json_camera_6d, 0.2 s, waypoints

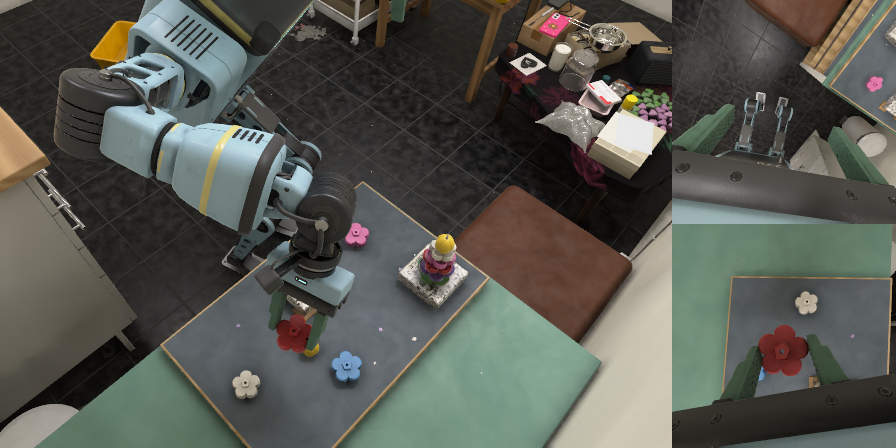R -60 153 730, -24 83 50, -88 -41 26, 53. L 127 -390 861, -2 56 83, -42 74 -52, 110. Base. Camera 835, 2 -56 -83
{"right": {"position": [-0.060, 0.153, 0.730], "rotation": [-0.420, 0.379, -0.825, -0.876, -0.406, 0.260], "gripper": 0.053}, "left": {"position": [0.127, -0.390, 0.861], "rotation": [0.905, 0.364, -0.220, -0.424, 0.744, -0.517], "gripper": 0.110}, "base": [0.000, 0.000, 0.000]}

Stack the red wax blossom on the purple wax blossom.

{"right": {"position": [-0.057, 0.098, 0.733], "rotation": [-0.441, 0.369, -0.818, -0.862, -0.429, 0.271], "gripper": 0.043}, "left": {"position": [0.127, -0.390, 0.861], "rotation": [0.905, 0.363, -0.221, -0.425, 0.743, -0.517], "gripper": 0.110}, "base": [0.000, 0.000, 0.000]}
